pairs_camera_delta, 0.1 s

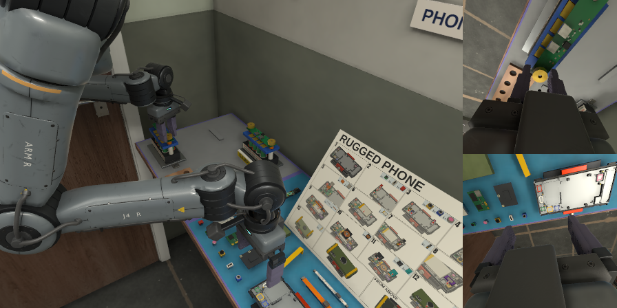R 55 220 654, 2 80 60, 51 51 -69, 94. L -211 -64 1053, 1 79 61, 60 -49 63, 32. Base. Camera 1497, -2 -80 -60

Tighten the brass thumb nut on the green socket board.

R: position x=+0 y=+0 z=+0 | L: position x=+0 y=+0 z=+0 rotation rx=+0.0 ry=-1.1 rz=-0.8 grip=-18 | base forward=+0 left=+0 turn_left=+0.0
